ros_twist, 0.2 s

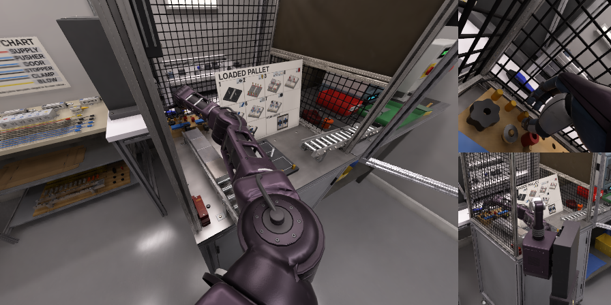R 649 -549 66, 23 -15 -96, 81 -52 27, 20, tips 12 23 104, 20 56 105, 5 56 105, -8 34 55, -18 33 50. Base. Head -60 43. Camera 93 -75 449, 36 -63 -68, -87 -50 0

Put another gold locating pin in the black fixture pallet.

twist: {linear: {x: 0.003, y: -0.001, z: -0.042}, angular: {x: 0.00, y: 0.00, z: 0.00}}
gripper: {position: 0.020}
thumb: {thumb_x: 0.000, thumb_y: 0.000, thumb_z: 0.000}
index: {index_x: 0.000, index_y: 0.000, index_z: 0.000}
middle: {middle_x: 0.000, middle_y: 0.000, middle_z: 0.000}
ring: {ring_x: 0.000, ring_y: 0.000, ring_z: 0.000}
little: {little_x: 0.000, little_y: 0.000, little_z: 0.000}
cmd_vel: {linear: {x: 0.000, y: 0.000}, angular: {z: 0.00}}
head: {pan: 0.00, tilt: 0.00}
